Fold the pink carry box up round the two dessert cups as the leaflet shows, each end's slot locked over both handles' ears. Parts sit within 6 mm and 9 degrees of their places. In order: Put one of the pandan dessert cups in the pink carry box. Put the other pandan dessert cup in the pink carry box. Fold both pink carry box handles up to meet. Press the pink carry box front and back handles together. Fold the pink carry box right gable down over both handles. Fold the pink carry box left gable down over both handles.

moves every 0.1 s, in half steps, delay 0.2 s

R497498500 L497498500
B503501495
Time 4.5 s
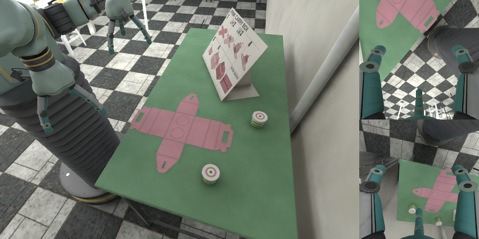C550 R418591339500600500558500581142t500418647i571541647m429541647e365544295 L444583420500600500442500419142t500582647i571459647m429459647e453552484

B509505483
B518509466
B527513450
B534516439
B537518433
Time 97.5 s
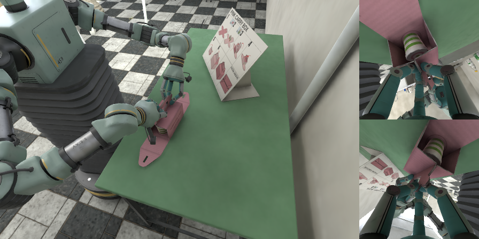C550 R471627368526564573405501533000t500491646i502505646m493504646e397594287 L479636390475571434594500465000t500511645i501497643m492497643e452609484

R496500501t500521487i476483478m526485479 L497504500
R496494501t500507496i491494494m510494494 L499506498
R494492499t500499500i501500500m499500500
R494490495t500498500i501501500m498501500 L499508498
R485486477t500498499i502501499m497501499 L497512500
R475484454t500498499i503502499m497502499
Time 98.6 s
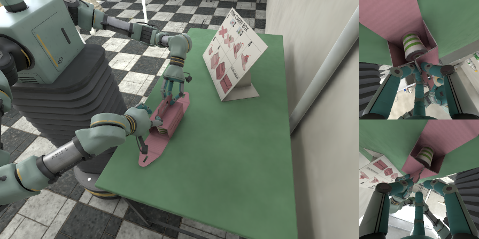C550 R463626355525565572405503530039t500470646i522514646m477514646e386590281 L479636390475571434594500465000t500511645i501497643m492497643e452609484

R467546417480480480500i503501500
R468552422477478477500
R470558425476476475500
R470560425475474474500
R472556431476476475500
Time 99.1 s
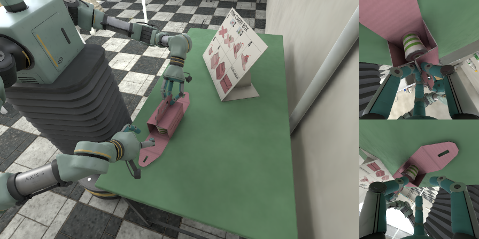C550 R457635338525571566403519516051t500466646i529517646m471517646e376587277 L479636390475571434594500465000t500511645i501497643m492497643e452609484

R479538450482482483500
hold
hold
hold
R498498501
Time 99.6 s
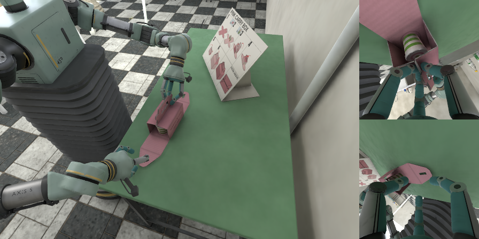C550 R453644327526575560405533500051t500466646i529517647m471517646e370586276 L479636390475571434594500465000t500511645i501497643m492497643e452609484

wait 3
R500498503
hold
hold
R504520509 L497512500
R507538515
R505544516 L497514500
R504532515
R503516513 L496514501
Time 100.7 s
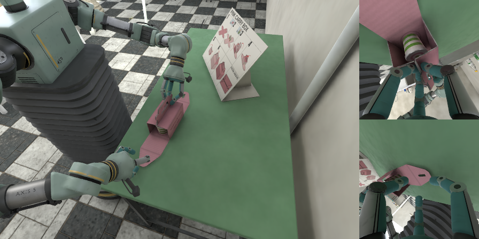C550 R453647328526576560405533500051t500466646i529517647m471517646e371587276 L479636390475571434594500465000t500511645i501497643m492497643e452609484

R505506516
R506500518 L496514501
R506498518
Ri502501500
R503494510 Li477517477
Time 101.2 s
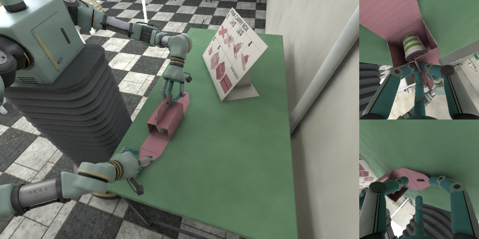C550 R455651331526576560405533500051t500466646i528517646m471517646e373590277 L479637390475571434594500465000t500511645i501497643m492497643e452609484

R502490509502500499500i501500501
R502484509
R502480509i499498501
R502476509i497497500
R503472510i495496499
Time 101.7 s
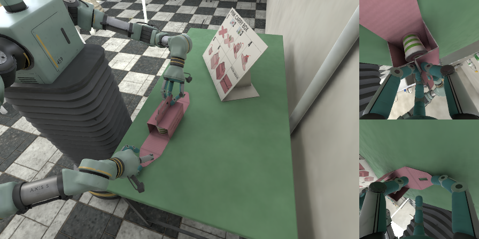C550 R455650332526576560405533500054t500466646i533519647m471517646e374590277 L479637390475571434594500465000t500511645i501498643m492497643e452609484

R504470512i494495499
R505468516i493495498
R506468518i491494498
R507468522i491494498
R508470524i491494498
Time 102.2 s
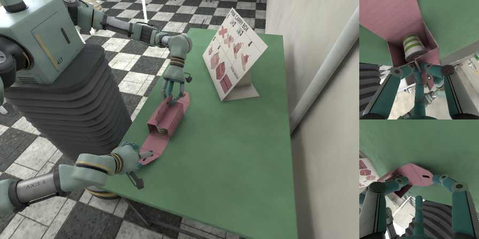C550 R455645333526576560405532500055t500466646i534520648m471517646e374589277 L479637390475571434594500465000t500511645i501498643m492497643e452609484

R508476524i492494499
R507482520
R502496509 Lt499475483
R495508494i501499501
R490518480i504501502
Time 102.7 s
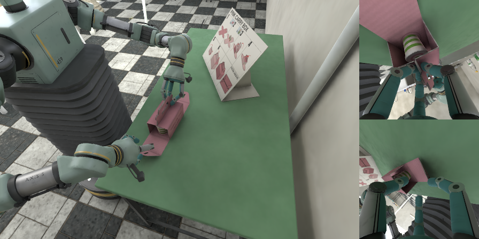C550 R457640336526576560405533500047t500466646i524514645m471517646e375588277 L479637390475571434594500465000t500511645i501498643m492497643e452609484

R485524471i506502502
R485532471i506503502
R487540473i505502501
R490542480i503502500e497502500
R494538489e504506502
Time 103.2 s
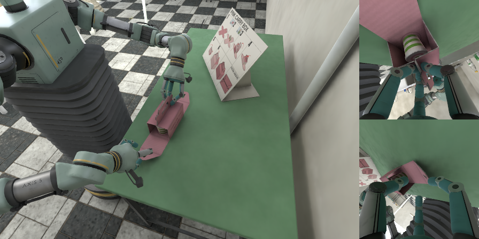C550 R455644332526575560406533500050t500466646i527515646m471517646e373588277 L479637390475571434594500465000t500511645i501498643m492497643e452609484

R500524500i500501500
R502514509
R505504516
R507498522
R509494526
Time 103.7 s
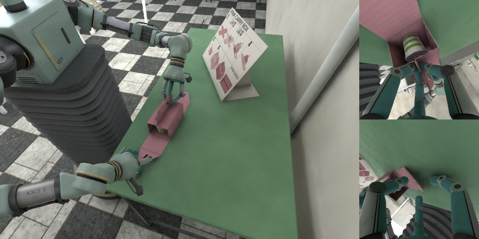C550 R454651330526575560406533500051t500466646i529517647m471517646e373589277 L479637390475571434594500465000t500511645i501498643m492497643e452609484

R509488526
R507476520
R505460516
R506438518
R508422524
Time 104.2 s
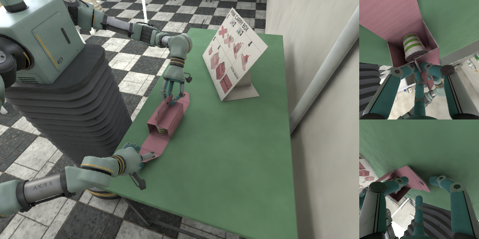C550 R456649334526575560406533500051t500466646i529517647m471517646e375589278 L479637390475571434594500465000t500511645i501498643m492497643e452609484

R515410536
R519406551
R525410566 Lt499475483i478517478
R530418575
R532432581
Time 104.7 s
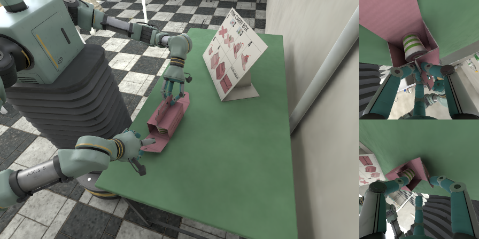C550 R459632341526575560406533500052t500466646i529517647m471517646e380586278 L479637390475571434594500465000t500511645i501498643m492497643e452609484

R532446581
R530462575
R527474568
R522484559
R519492548
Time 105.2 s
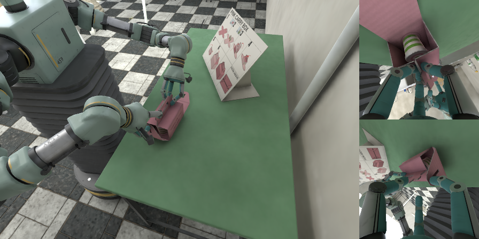C550 R466620357526575560406533500052t500466646i529517647m471517646e394586283 L479637390475571434594500465000t500511645i501498643m492497643e452609484

R515494539
R513498533
R509498528
R508500524
R507500520
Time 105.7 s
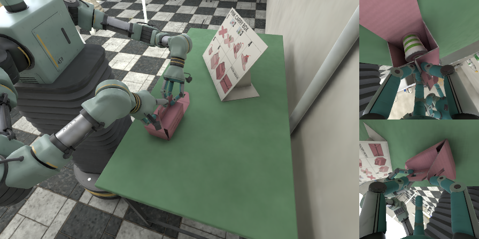C550 R470619366526575560406533500052t500466646i529517647m471517646e401587287 L479637390475571434594500465000t500511645i501498643m492497643e452609484

R506502518
R504502515
R502500509
R500500507
R500500507
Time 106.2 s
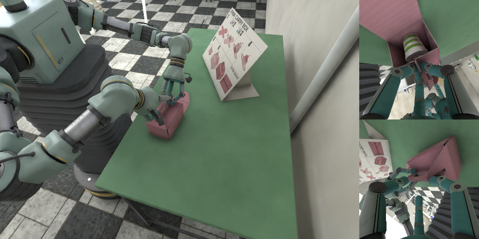C550 R472620370526575560406533500051t500466646i529517647m471517646e404588289 L479637390475571434594500465000t500511645i501498643m492497643e452609484

hold
hold
R484518467i501500500 L497502502t499480487i483513484m520511485
R469538433 L498496504t500493497i494505496m507504496
R460564412 L498492507t500501500i501500500m499500500
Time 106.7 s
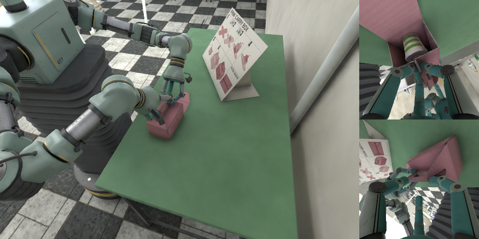C550 R472620370526575560406533500052t500466646i529517646m471517646e404588289 L479637390475571434594500465000t500512645i501498643m492497643e452609484

R460582418 L500488513t500502500i502499500m499499500
R470594438i502501501 L505484529t500503499i503498499m498499499
R479598456 L512484549t500503499i503498499m497498499
R487596480 L522488569499502498500t500513500i516491501m488493502
R495586496 L530494578499506496500t500519501i523488502m483489503
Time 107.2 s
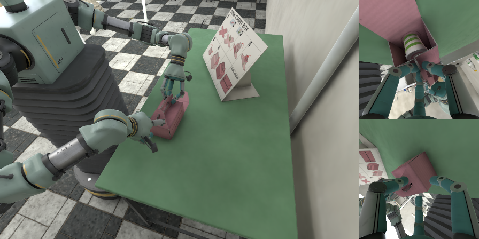C550 R465638354526575561406533500052t500466646i530517647m471517646e389593282 L480635394475571434594500465007t500516645i505496644m489495643e452608487

R499558506 L531500580498510491500t500514501i520490502m486491503
L531506577497514487500i512494502m491494502
L530512572498520484500i506497501m496497501
L531514570495524481500
L529518564496528478500
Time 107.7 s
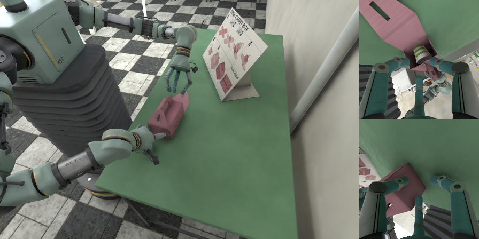C550 R465650353526575561406533500052t500466646i530517647m471517646e388597283 L487636410475572435590493458049t500533646i528483646m472484646e451604497

L528520559496530475500
L527522555495530474500
L527524555495532474500
L527522555495532474500
L525520552496530475500
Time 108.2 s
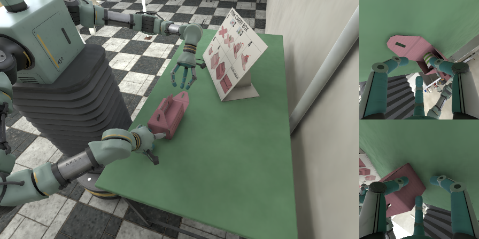C550 R465650353526575560406533500052t500466646i530517647m471517646e388597283 L493640421474573437578478442051t500533646i529483646m471484646e452601500

L516514538497520482500
hold
hold
hold
hold
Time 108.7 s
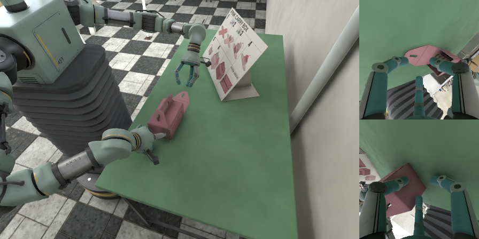C550 R465649353526575560406533500052t500466646i530517647m471517646e388597283 L498644429474575440565467431051t500533646i529483646m471484646e452599501

hold
hold
L497498500
L496500498500502500500
hold
L497498500
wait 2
R504498505500496500500 L490518503500496500500
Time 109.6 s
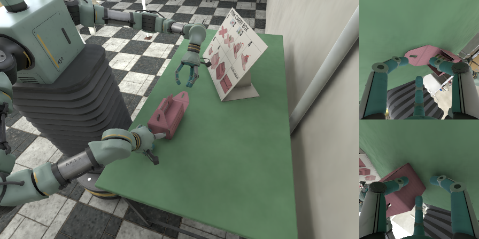C550 R465650353526575560406533500052t500466646i530517647m471517646e388597283 L498644429473575440564467431051t500533646i529483646m471484646e452599501

R510498510500492500500 L483538501500492500500
R510498510 L482544499
R507496510 L486534495
L491516492
L492506486
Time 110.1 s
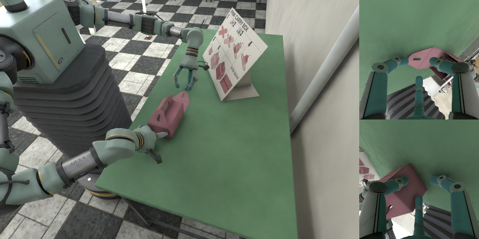C550 R466650354524575561406533497052t500466646i530517647m471517646e390598285 L496651429475575439566467433051t500533646i529483646m471484646e450603502

L489502483
L490500480i502499501e499514483
L489498483e499512486
Rt500499501 L490496487i502500501
R499498506 L493494490
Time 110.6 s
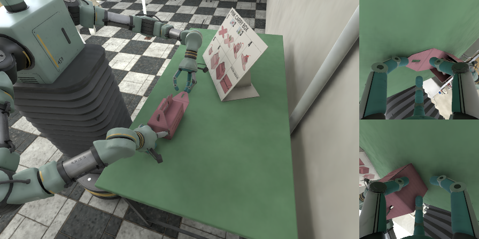C550 R466649354524575561406533497051t500467646i530517647m471517646e390598285 L495651426476576439566467433051t500533646i529482646m471484646e450604501

Rt500498502 L493488490i499502501
Rt500497501m499500501 L493484490
Rt500496501 L493480490i496504500
L493476490i493505499
Rt500495501 L491472489i490506498
